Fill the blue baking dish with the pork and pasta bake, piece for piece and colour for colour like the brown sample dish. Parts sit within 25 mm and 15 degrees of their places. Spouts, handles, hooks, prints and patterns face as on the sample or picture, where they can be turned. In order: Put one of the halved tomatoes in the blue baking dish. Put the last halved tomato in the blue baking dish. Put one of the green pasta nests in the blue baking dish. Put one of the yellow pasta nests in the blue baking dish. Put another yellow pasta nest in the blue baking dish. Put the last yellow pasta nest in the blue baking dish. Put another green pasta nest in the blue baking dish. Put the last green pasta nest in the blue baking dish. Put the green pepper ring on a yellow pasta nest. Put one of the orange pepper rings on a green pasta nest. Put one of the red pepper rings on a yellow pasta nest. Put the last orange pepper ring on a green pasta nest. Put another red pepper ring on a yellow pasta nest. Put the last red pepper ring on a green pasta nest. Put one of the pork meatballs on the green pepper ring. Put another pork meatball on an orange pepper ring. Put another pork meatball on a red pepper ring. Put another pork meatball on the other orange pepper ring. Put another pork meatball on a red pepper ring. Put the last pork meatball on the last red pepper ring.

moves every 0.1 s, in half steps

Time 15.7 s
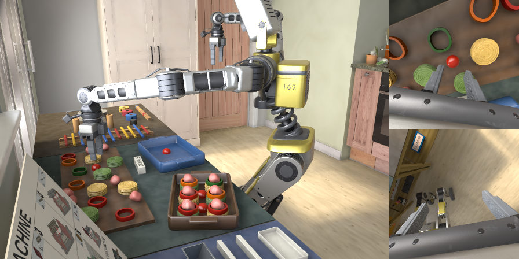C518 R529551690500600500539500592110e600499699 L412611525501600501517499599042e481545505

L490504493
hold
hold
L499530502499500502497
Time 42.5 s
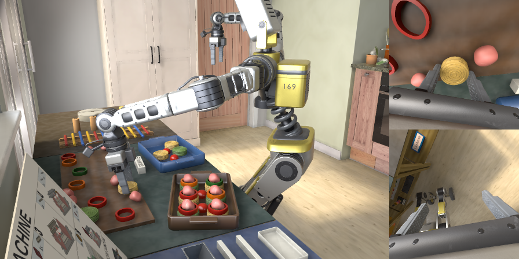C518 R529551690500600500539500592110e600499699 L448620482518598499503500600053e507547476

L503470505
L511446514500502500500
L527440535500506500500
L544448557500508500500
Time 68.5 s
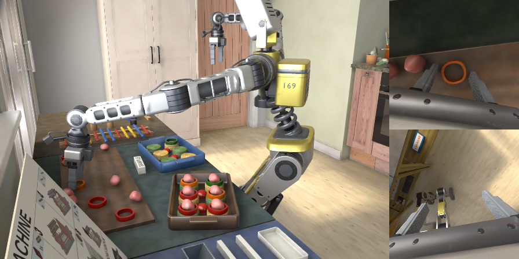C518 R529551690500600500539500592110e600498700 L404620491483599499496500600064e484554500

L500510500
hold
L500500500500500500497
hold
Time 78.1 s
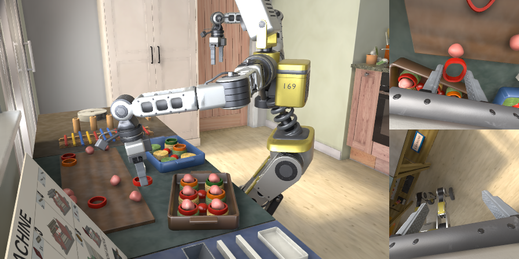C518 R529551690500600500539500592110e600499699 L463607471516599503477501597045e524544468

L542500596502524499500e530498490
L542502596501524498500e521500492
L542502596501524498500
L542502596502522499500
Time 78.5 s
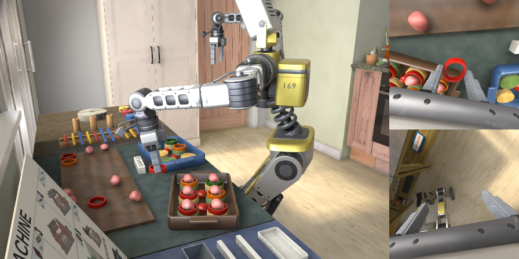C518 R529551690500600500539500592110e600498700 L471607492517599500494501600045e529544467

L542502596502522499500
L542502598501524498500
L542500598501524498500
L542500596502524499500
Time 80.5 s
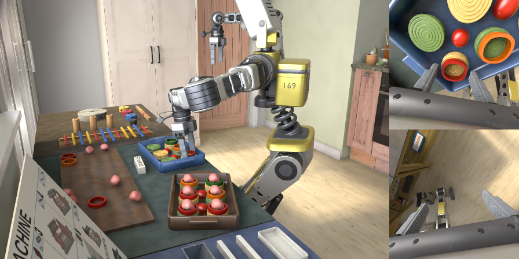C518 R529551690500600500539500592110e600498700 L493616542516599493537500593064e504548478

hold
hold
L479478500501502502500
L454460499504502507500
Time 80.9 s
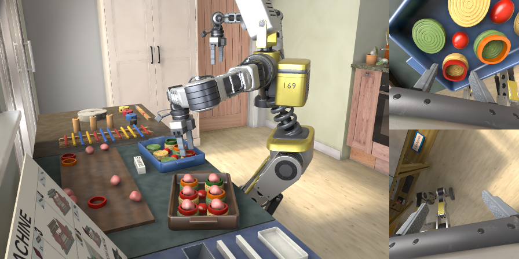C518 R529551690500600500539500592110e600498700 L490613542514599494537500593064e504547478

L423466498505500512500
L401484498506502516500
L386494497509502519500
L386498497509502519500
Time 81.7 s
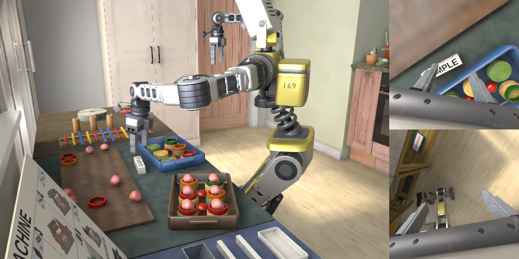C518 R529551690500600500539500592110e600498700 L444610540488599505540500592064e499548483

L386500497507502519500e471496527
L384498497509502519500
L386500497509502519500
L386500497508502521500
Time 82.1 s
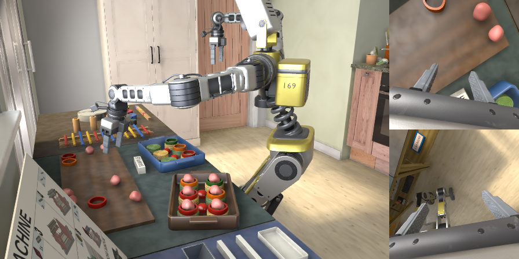C518 R529551690500600500539500592110e600498700 L420609539475596511541500591064e492548489

L386498497508502521500
L387498496508502521500
L386498497508502521500
L388500498509502519500
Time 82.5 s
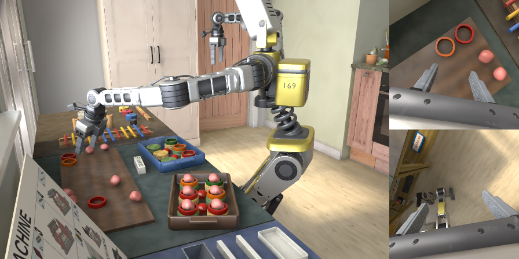C518 R529551690500600500539500592110e600498700 L395609538462591518543500591064e484551500

L401504498508502517500
L421508498506502514500
L455508497
hold
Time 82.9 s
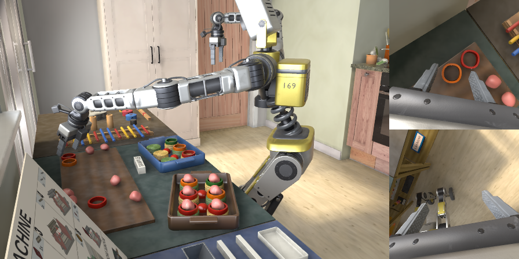C518 R529551690500600500539500592110e600498700 L382610538456587522544500590064e477554515

hold
hold
L499530502500500500497
L499558502500500500496
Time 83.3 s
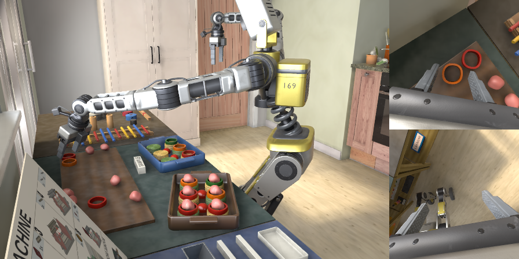C518 R529551690500600500539500592110e600498700 L382614538455587522544500590060e477555516

L499552502
L500528500499498502497
L500510500
L500504500500500500497
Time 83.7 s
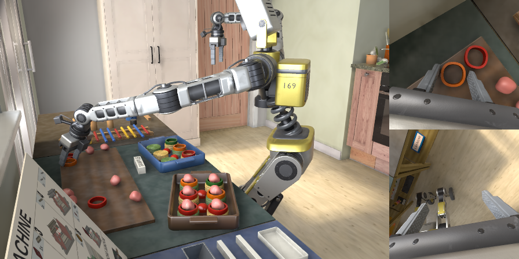C518 R529551690500600500539500592110e600498700 L382620538455587521543501590054e477559518

L500500500
L500500500500500500497
hold
L500500500500500500497
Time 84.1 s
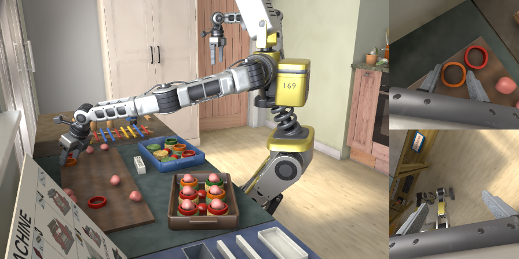C518 R529551690500600500539500592110e600498700 L382620538455587521543500590048e477559518

hold
L500500500500500500497
L500494500
L506470502500500500497
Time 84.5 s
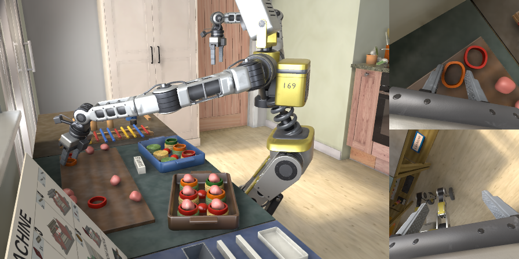C518 R529551690500600500539500592110e600498700 L382619538455587521543500590043e477559518

L515446506
L535442515
L556452523
L573468530500498500500
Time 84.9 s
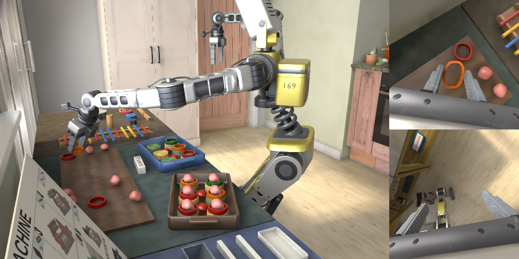C518 R529551690500600500539500592110e600498700 L390607542454586521543501590043e481553505

L585484536
L594496541501498498500
L596498541501498498500e530488457
L594500541502498499500e525486466
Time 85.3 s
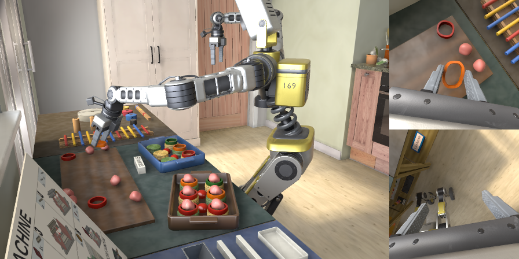C518 R529551690500600500539500592110e600498700 L408606549454587520541501591043e489550493

L594502541502498499500
L596502541500498500500
L596502541500498500500
L594500541501498498500
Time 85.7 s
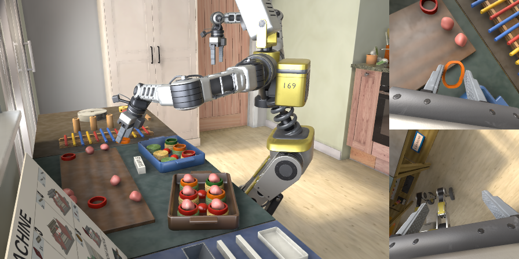C518 R529551690500600500539500592110e600498700 L431606559453586520539500592043e493549487

L594500541501498498500
L594506541501498498500
L593514538501498498500
L576526531500498500500
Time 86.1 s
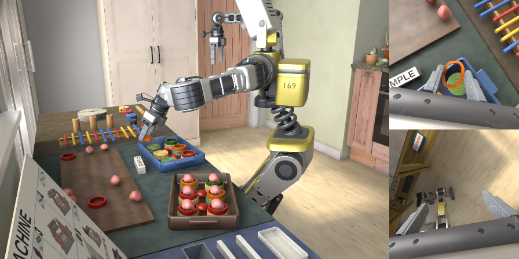C518 R529551690500600500539500592110e600498700 L451608567453586519537500593043e494550487

L552540522
L528540512
L511530505
L502516501
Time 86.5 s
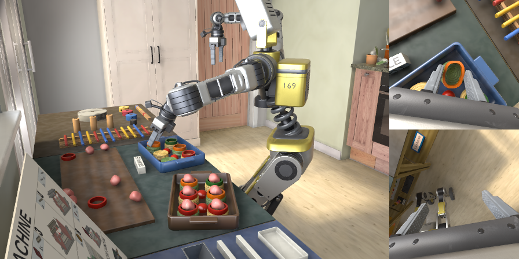C518 R529551690500600500539500592110e600498700 L456615570453586519537500593043e492553489

L498506499
hold
hold
L500500500500500500521
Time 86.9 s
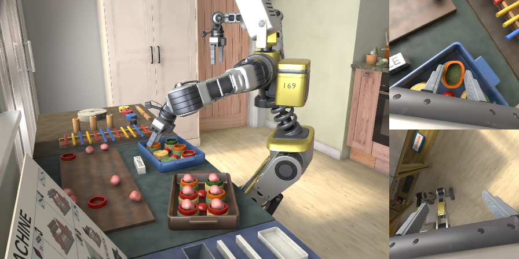C518 R529551690500600500539500592110e600498700 L456616569453586519537500593043e492553489

hold
hold
hold
L484476497500496500500
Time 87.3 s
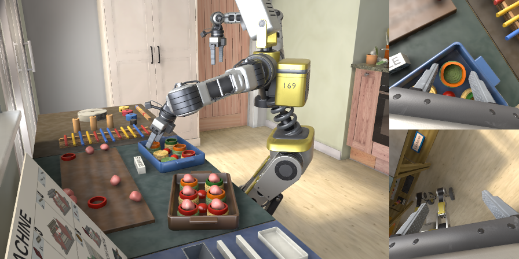C518 R529551690500600500539500592110e600498700 L455615569453586518537500593064e492554489

L465454492500492500500e498480501
L434456485499484502500e492480506
L408474479501478502500e488490513
L394490477501476502500e481494522
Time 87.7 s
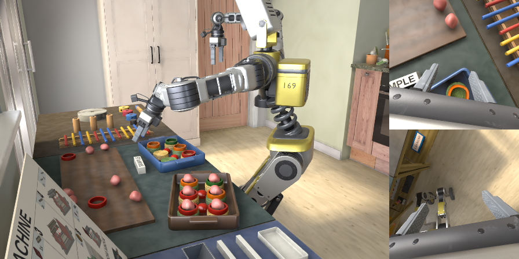C518 R529551690500600500539500592110e600498700 L440607566450586513525500597064e491550491

L392496476501476504500
L392498476501476504500
L394498477501476504500
L394500477501474504500
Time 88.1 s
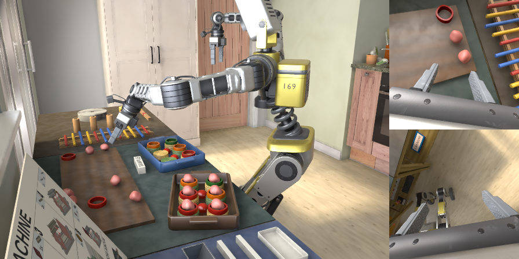C518 R529551690500600500539500592110e600499699 L419607561447585505509500600064e486550497

L394500477499474504500
L392500476499476504500
L394500477501476504500
L398500478500476506500
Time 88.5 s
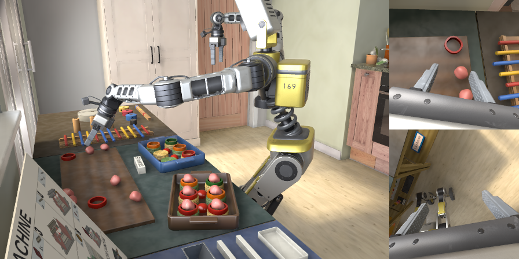C518 R529551690500600500539500592110e600499699 L394607555445583494488500599064e479552510

L402500479498478506500
L415508483499482504500
L431516486499486504500
L457516491499492502500
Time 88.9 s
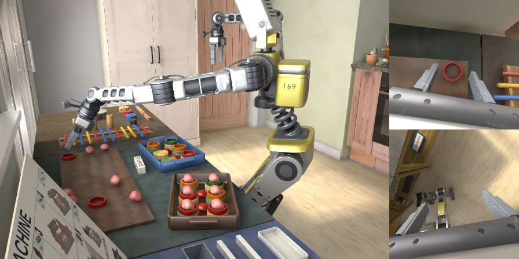C518 R529551690500600500539500592110e600499699 L377609551445582486476500597064e474554529

L482508497
hold
hold
hold
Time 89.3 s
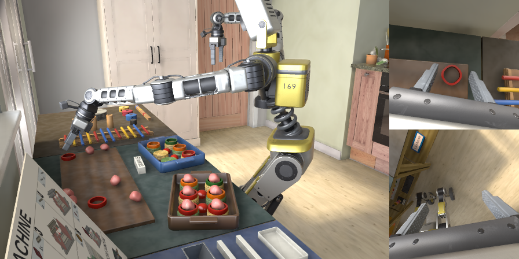C518 R529551690500600500539500592110e600499699 L376609551445582486475500597064e473555533

hold
L500532500500500500497
L498558499500500500496
L499554502
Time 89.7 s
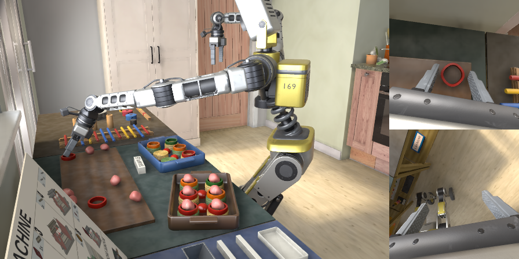C518 R529551690500600500539500592110e600499699 L376617551445582486475500597060e474558536

L500528500499500502497
L501510498
L501502498498500499497
hold
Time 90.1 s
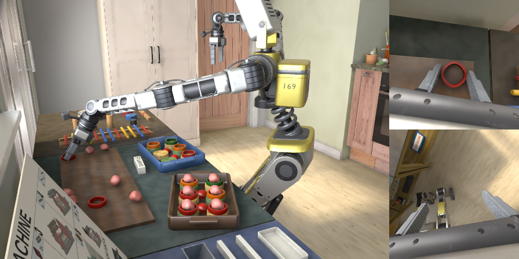C518 R529551690500600500539500592110e600499699 L376620551444582485475500597054e474560537

L499500502500500500497
hold
L500500500500500500497
hold
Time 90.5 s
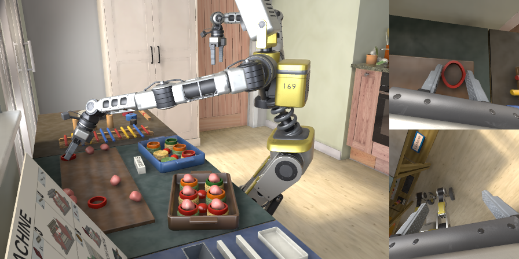C518 R529551690500600500539500592110e600499699 L376620551444582486475500597048e474560538

L500500500500500500497
L500494500
L506468502
L517442499500498500500
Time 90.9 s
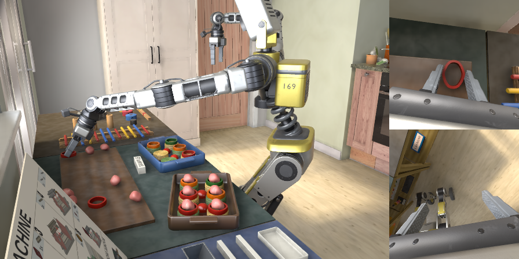C518 R529551690500600500539500592110e600499699 L377615551444582485475500597045e474559535

L540442497500496500500
L561456499500494500500
L578470498500492500500
L594484499501490498500e523480421
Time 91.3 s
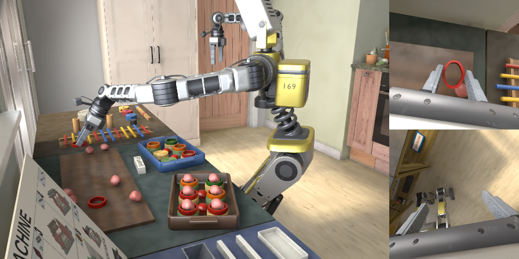C518 R529551690500600500539500592110e600499699 L391606551445581483470500596045e476553517

L607496498501490498500e525484428
L613500500501490498500
L613502500501490498500
L613502498501490498500
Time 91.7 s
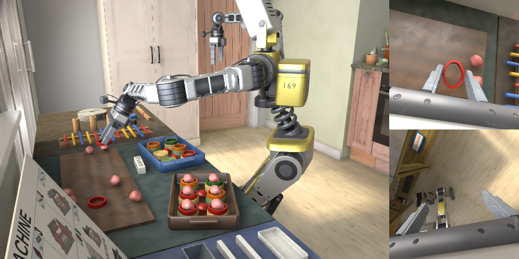C518 R529551690500600500539500592110e600498700 L415606551446582479464500593045e482550503

L613504498501490498500
L613504500500490500500
L613502500498490499500
L613502500499490498500e511500483
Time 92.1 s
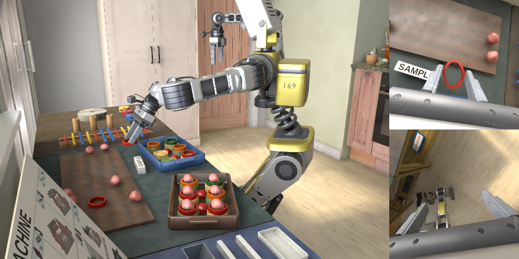C518 R529551690500600500539500592110e600498700 L439606551447581475457500590045e487551496

L613506500501488498500e506502493
L611512499501488498500e502508499
L601522499499490498500e498516506
L573536499499494498500e497522510
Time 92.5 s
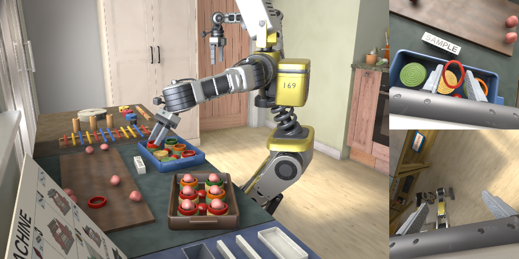C518 R529551690500600500539500592110e600498700 L461609551449582472451500587045e488553495

L544544500501496498500e497522510
L519538499e498514508
L506524502
hold
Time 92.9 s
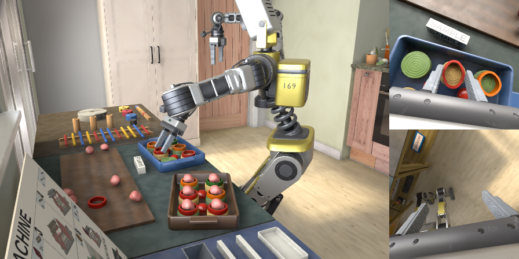C518 R529551690500600500539500592110e600499700 L465615551450582471449500586045e487556496

hold
L500500500
hold
L500500500500500500519
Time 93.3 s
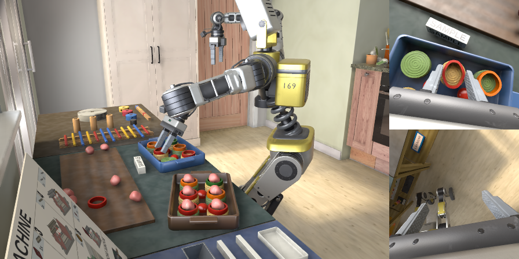C518 R529551690500600500539500592110e600499700 L465615551450582471450500586045e487556496

hold
hold
hold
hold
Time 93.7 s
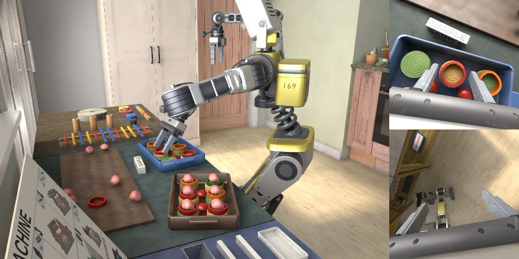C518 R529551690500600500539500592110e600499700 L465615551450582471450500586064e487556496

hold
L497474491500502500500
L490450478501506498500
L477454451504512495500
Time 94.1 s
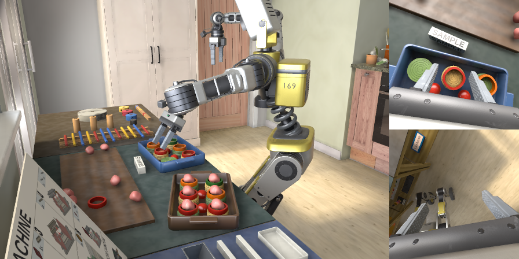C518 R529551690500600500539500592110e600499700 L463609548450583473452500588064e489553493

L466474425505520489500
L460488411504524487500
L460494411503526488500
L460500411503526488500
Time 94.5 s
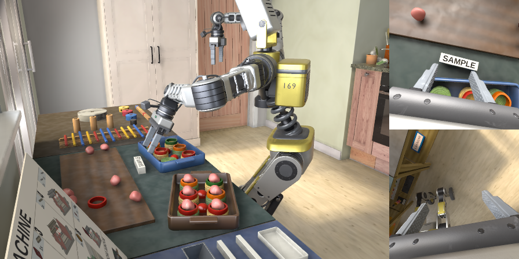C518 R529551690500600500539500592110e600499700 L455607529455588485468500595064e509547475

L460502409504526487500
L460502409504526487500
L460500409501528488500
L460500409501528488500
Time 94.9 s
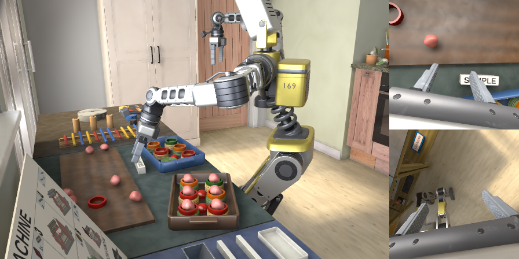C518 R529551690500600500539500592110e600499700 L447607509462592495487500599064e523543469

L460502409500526487500
L460500409500526487500
L460500409500528487500
L461502407498528487500
